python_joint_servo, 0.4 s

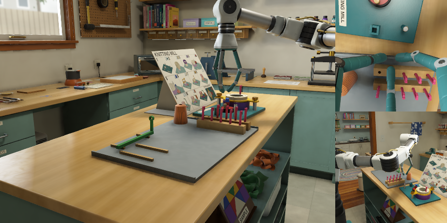R joints 101 64 -80 92 -87 105 64, 533 -348 130, 0 0 -100, -81 58 0, 18, tips 0 -15 200, 13 7 199, -13 7 200. Torso joints 278. Camera 278 780 311, 39 -89 -23, -92 -40 -1
arm.servo_j([1.767, 1.115, -1.392, 1.602, -1.526, 1.841, 1.115])
arm.gripper.move(0.018)
arm.move_thumb(0.000, -0.015, 0.200)
arm.move_index(0.013, 0.007, 0.199)
arm.move_middle(-0.013, 0.007, 0.200)
torso.move(0.278)

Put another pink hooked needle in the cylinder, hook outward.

arm.servo_j([1.724, 1.016, -1.413, 1.665, -1.526, 1.772, 1.248])
arm.move_index(0.012, 0.007, 0.199)
